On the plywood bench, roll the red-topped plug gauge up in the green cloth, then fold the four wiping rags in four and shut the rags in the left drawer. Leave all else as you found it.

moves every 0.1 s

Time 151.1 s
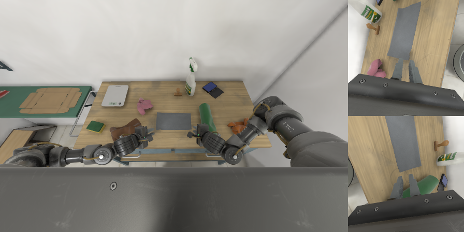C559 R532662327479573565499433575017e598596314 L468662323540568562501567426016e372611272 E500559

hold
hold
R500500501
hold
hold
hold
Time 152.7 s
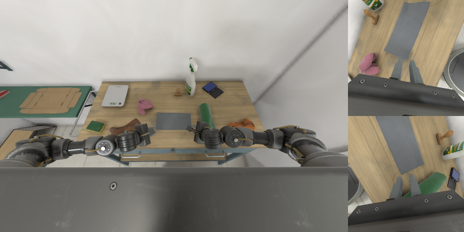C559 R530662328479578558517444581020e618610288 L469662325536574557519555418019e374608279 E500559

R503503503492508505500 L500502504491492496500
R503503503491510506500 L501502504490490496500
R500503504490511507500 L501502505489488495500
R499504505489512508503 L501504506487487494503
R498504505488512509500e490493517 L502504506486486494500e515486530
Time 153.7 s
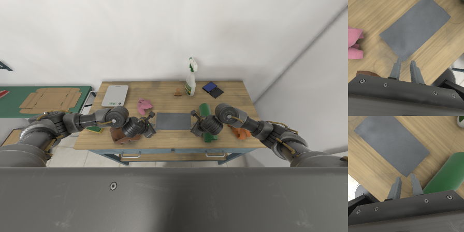C559 R529666332474589538559484579026e608613294 L470666330531587539560514421023e384599300 E500559

R495507508490510508500 L505508508489489495500
R495508508492508506500 L506508509491491496500
R495509508495505504500 L505509509494494498500
R495511507498503502503 L505511509497497499500
R496512506 L505512507
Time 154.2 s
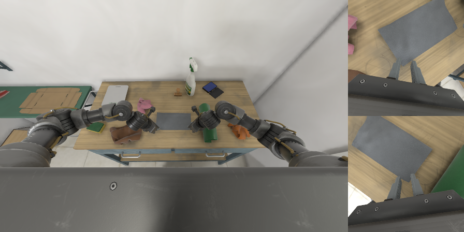C559 R526670336469590530570500572026e606614294 L473670335531590531571500430026e389600303 E500559

R497512505 L503512505
R498510503 L502510503
R498508502500500501500 L502508501
hold
hold
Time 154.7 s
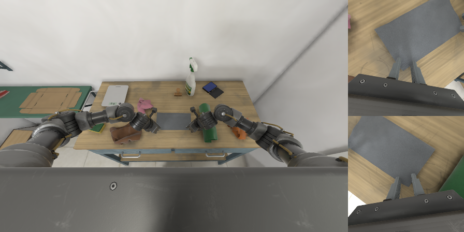C559 R525675338469590530570500572029e605616292 L474675337531590531571500430026e391602302 E500559

L500500500500499500500
hold
hold
R500501500 L500501500
R500502499500500500497 L500502500
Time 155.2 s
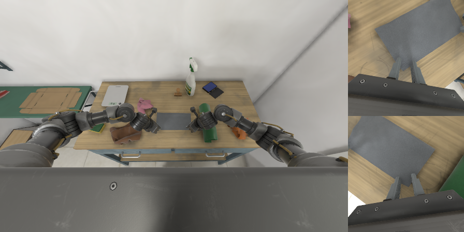C559 R525675338469590530570500572029e605616292 L474675337531590531572500430026e391603302 E500559

R501504498 L500504500
R501505498 L500505500
R501505499 L500504500
R501503499 L500503500
hold
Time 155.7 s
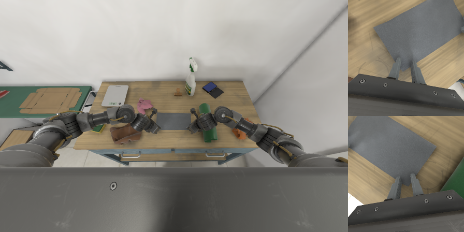C559 R526677337469590530570500572026e605617291 L474677337531590531572500430026e391604301 E500559

R500500500
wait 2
R500500500
R500501500 L500501500
R500503500 L500502500
R500503500 L500503499
R500503499 L500503499
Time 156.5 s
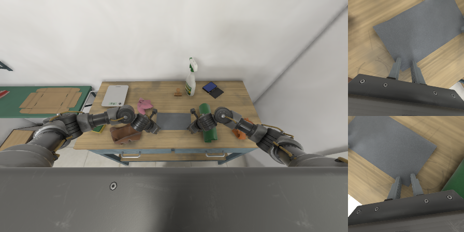C559 R525678338469590530570500572026e605617290 L474678337531590531572500430026e391604301 E500559

R500503499500500500497 L500503500
L500503500
hold
R500502500499500500497 L500503500500500500497
R500503500
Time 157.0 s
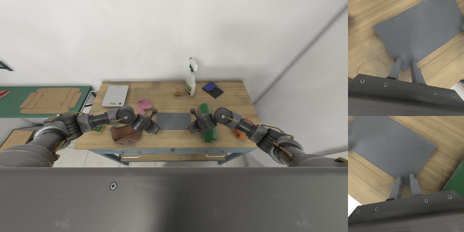C559 R525678338469590531570500572021e605617290 L474678337531590532572500430026e391604301 E500559

hold
L500502500499501500497
R500502500
hold
R500503500500500500496 L500503501500500500497
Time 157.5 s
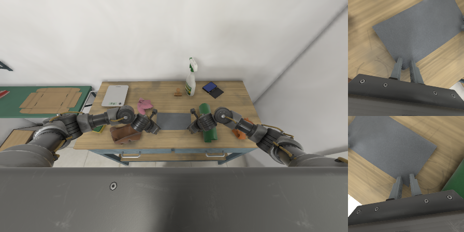C559 R525678338469590531570500572021e605617290 L474678337531590531571499430021e391604301 E500559

R499502501 L501503501
R499502501500500500492 L501502502500500500496
R498503502 L502502503
R498503502499500500497 L502503503499500500495
R498502502 L502503502
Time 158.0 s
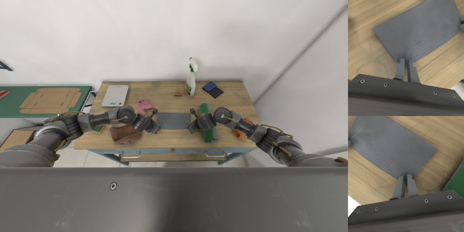C559 R525678338469590531570500571010e605617291 L475678338532590531571499430009e392604302 E500559

R498502502499500500497 L501503502500500500497
R498503502 L502502503
R498503502500500500495 L502502502500500501495
R498502502 L502503503
R498502502 L502503503
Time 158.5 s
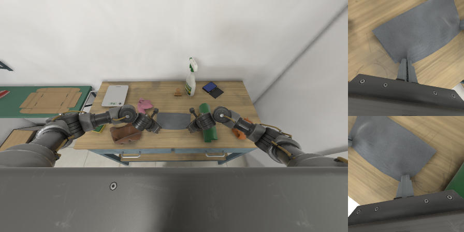C559 R524678339469590531570500571000e604618291 L476678339531590531571500430002e393604302 E500559

R498503503 L502502503
hold
R499502501
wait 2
R500503501 L500503501
hold
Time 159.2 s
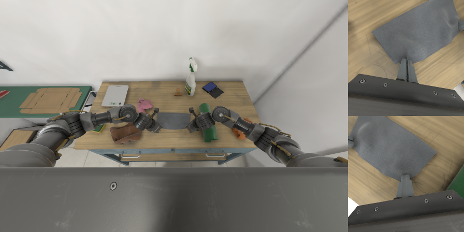C559 R523678340469590531570500571000e603618292 L476678339531590531571500430002e393604303 E500559

hold
hold
R500500501
R500499500500500500510
R500496500500500500506
R501493499500500500515 L500502501
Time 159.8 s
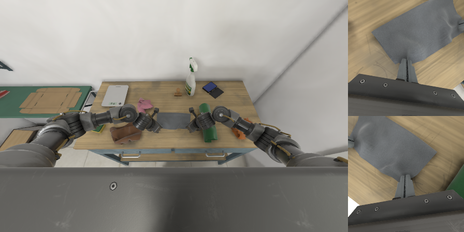C559 R523677339469590531570500571009e603617292 L476678339531590531571500430002e393604302 E500559

R502492500
R502494499500500500527
R502496499
R501497499500500500508
R501499499
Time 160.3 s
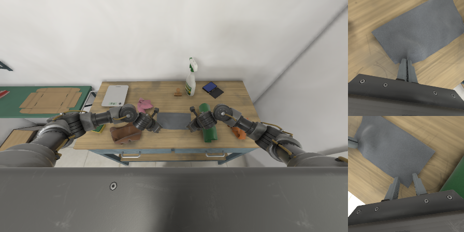C559 R524674339469590531570500571035e604616292 L476678339531590531571500430002e393604303 E500559

hold
hold
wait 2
R500500500499502500500
R499500500499505500500
R499500500500509499500
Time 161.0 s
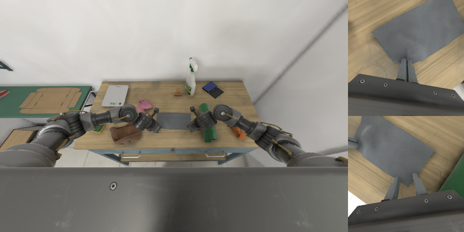C559 R524674339469590531571500570035e603617293 L476678339531590531571500430002e393604303 E500559

R499501499500513499504
R498500498499517500500
R497500498499520500506
R498500499499521499500
R498501498499521499503
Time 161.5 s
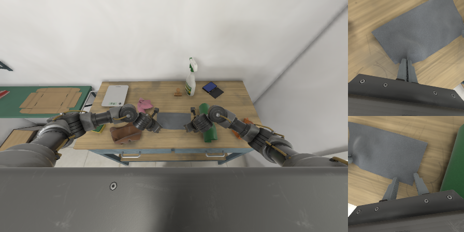C559 R523674338481591537589500545041e597620292 L476678339531590531571500430002e393604303 E500559

R498501498499521499500e477502510
R497501497499521499503e479490524
R496500498499520499500e482468546
R498501498499519499505e481452557
R502502499499515499500e483455548
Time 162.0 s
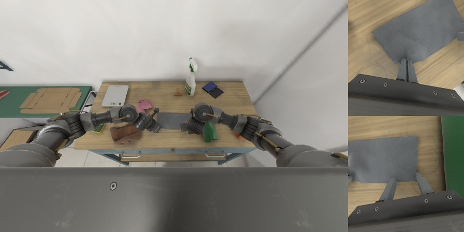C559 R522675336495591541599500512052e587611307 L476678339531590531571500430002e393604302 E500559

R503503499499512499500e484469531
R502504499e490483516
R501506500e496491508
R501506500e500494504
R500505500e500495503
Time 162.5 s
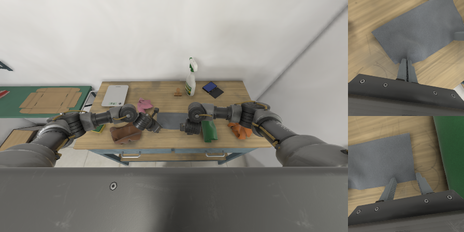C559 R523677336500591541600499502052e583602316 L476678339531590531571500430002e393604303 E500559

Re500496502
hold
hold
hold
R501501501
R500502501
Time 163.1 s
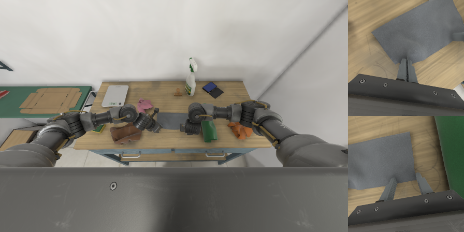C559 R523678336500591541600499502052e583601316 L476678339531590531571500430002e393604302 E500559

R500503500
hold
R500502500
R500503500
R500503500500500500494
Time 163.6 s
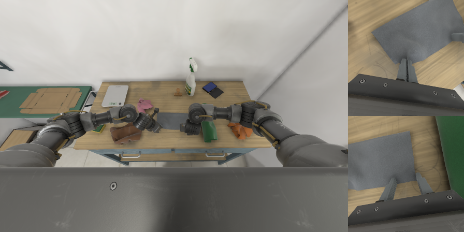C559 R522679336500591541600500502052e583602316 L476679339531590531571500430002e393605303 E500559

hold
hold
R501503500
R500503500499501500494
R499503500
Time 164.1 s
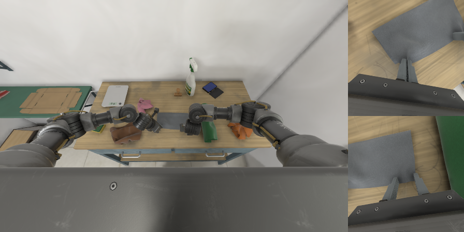C559 R522679336499591541600500501041e583602316 L477679339531590531571500430002e393605303 E500559

R498502500500500499494
R497502500
R497502500500500500495
R496502500499500500500
R496503500499500500494
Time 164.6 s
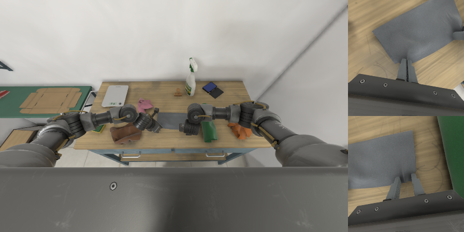C559 R521678336500591541600500501030e581602316 L476678339531590531571500430002e393605303 E500559

R496502500
R497502500500500500494
R496502500
R496502500500500500494
R496502500
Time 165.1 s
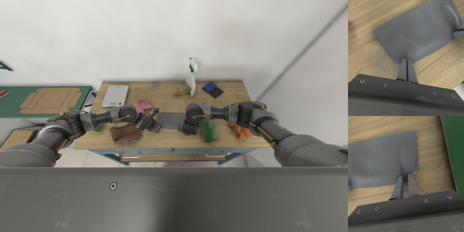C559 R520678336500591541600500501012e580602316 L476678339531590531571500430002e393605303 E500559

R496502500499500500496
R496502500
R496502500500500500495
R496502500500500500500
R496502499
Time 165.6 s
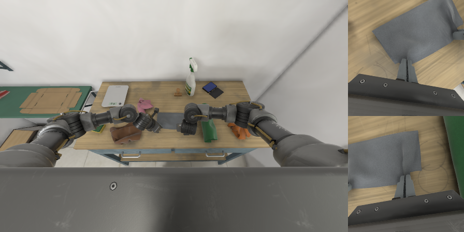C559 R518679336500591541600499501003e578602316 L476678339531590531571500430002e393605303 E500559

R496502499
R496502499
hold
R499503500
hold
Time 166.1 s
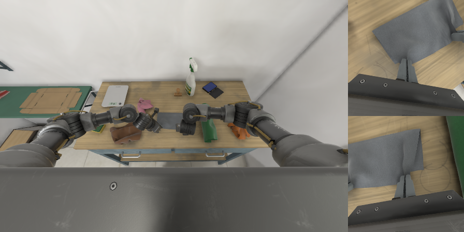C559 R517679336500591541600499502003e576603316 L476679339531590531571500430002e393605303 E500559

R500502500
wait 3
R500499500500498501500 L500500501
R500495500500496501500 L500496501
R500488501499493502500 L500489502500499500500
R499481502499491503500 L499482503
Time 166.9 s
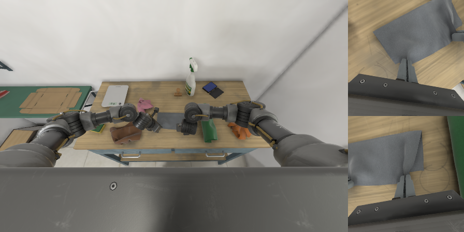C559 R517676336497592540600501507003e579601316 L476677339531590531571500430002e393604303 E500559

R500475505500491503500e516481510 L499477505
R501472508500492502500e511471516 L500475508
R501471512500493502500e508465518 L500474511
R501474516499495501500e506464517 L499476515
R501476519500496501500e505470512 L498478518
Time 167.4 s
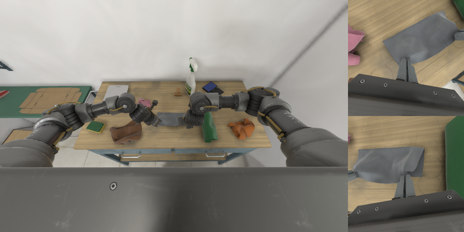C559 R517663340488591539598505519003e585587323 L476664344531590532572500430002e393597308 E500559

R501477522e506476509 L499479520
R501480524501499501500 L499482521
R501482527502499501500 L499484524
R501484529 L499486526501500499500
R500487529502500500500 L499488526
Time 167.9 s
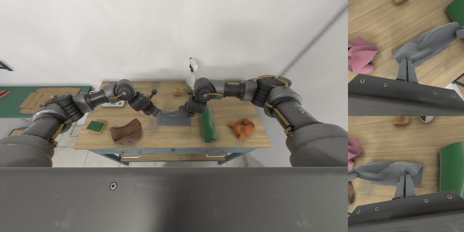C559 R517653353486590540597506522003e587578327 L475656355531590532572500430002e395590314 E500559

R500490529502501500500 L499490528502500499500
R499492530503500501500 L500493528502500498500
R500496532503500501500 L500498529
R501501531503500501500 L499502530502500499500
R500506530503500501500 L500507530502500499500
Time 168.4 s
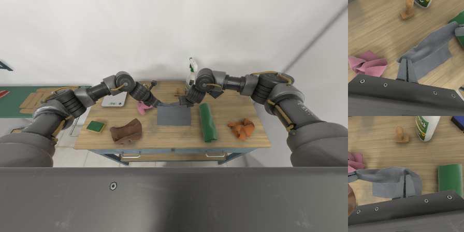C559 R517650369485589544597505522003e587576327 L475653369533588534572500430002e398588316 E500559

R500510528503500501500 L500512528
R499511523 L500514524501499499500e510501504
R500511518502500500500 L499513519502499499500
R500508512502500500500 L499510513
R500506507 L499506507501500499500
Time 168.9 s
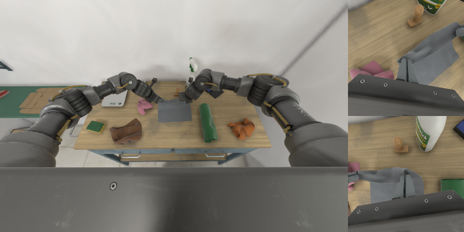C559 R517655379485587547597505522003e585579327 L475659380535587536572500431002e403588318 E500559

R500503503 L500503503
hold
hold
hold
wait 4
R501501497 L500500497
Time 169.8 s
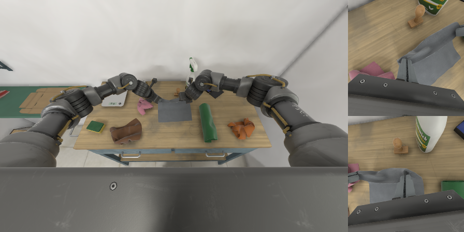C559 R517656380485587547597505522003e585579327 L475660381535586536572500431002e403589318 E500559

R501503493499500500500 L501501494499500501500
R501506488498501500500 L502503488
R501509483498501500500 L503505483499501502500
R502512479498502499500 L503507477499500502500
R502513476498502498500 L503508475
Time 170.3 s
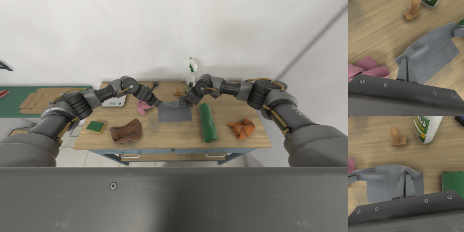C559 R518660373486588545598505520003e586582325 L476662374533588535572500430002e402591316 E500559

R501514474498503498500 L503511473499499501500
R501514475498503498500e497508497 L503512473498499501500
R501515476498503498500 L504513474
R502517476498503497500 L504514475498499501500
R502519477498503498500 L503516477
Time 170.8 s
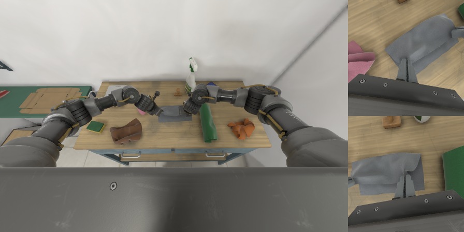C559 R519668360492590543599502514003e585588323 L478669361531589533573500432002e400596312 E500559

R501520479498504498500 L503517480499498501500
R501519482498504499500 L502517482499498501500
R501517485498503499500 L502515487500498501500e501507495
R501512490498502499500 L501512491
R500508494499502499500 L501508494500499500500
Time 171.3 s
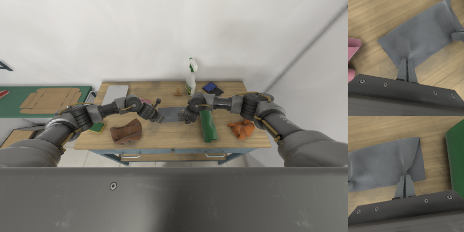C559 R519676353496592540600500509003e582594320 L479676354529590533575500434002e400601309 E500559

R500504498 L500504497
hold
L500500500
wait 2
R501501499 L500502499
R501503498 L500503499
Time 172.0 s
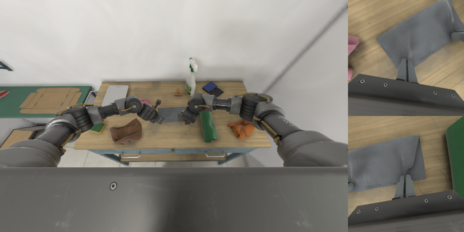C559 R519678353497592540600500508003e582595320 L479678353529590533575500434002e400602308 E500559

L500503499
R500501499500500500510 L500501499500500500510
R500500500500500500505 L500501499500500501506
R500500500500500500509 L500500500500500501508
R501500500 L500500500500500500500
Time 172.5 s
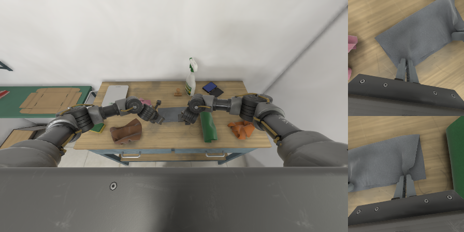C559 R519678352497591540600500508005e582595320 L479678353528590533575500434005e401602308 E500559

R502500500500500500512 L500500500500500500509
R503500500
R503500500500500500505 L500500500500500500505
R504500500
R504500500500500500505 L500500500500500500505
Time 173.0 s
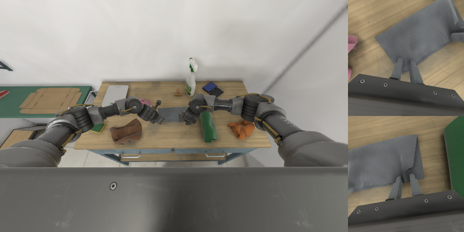C559 R521678352497591540600500508022e583595320 L479678353529590533575500434019e400602308 E500559

R503500500
R503500500500500500506 L500500500500500500505
R503500500
R503500500500500500505 L500500500500500500505
R503500500
